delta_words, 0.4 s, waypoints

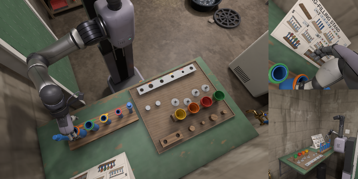R -273 619 62, -1 100 0, 16 0 -99, 66, tips 12 -1 105, 20 78 105, 6 78 105, -8 34 55. Base. Camera 869, -3 93 36, 100 3 0

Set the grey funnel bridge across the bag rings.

R right 153 down 3 away 67 ccw 4t500500500i500500500m500500500r500500500 B500500500
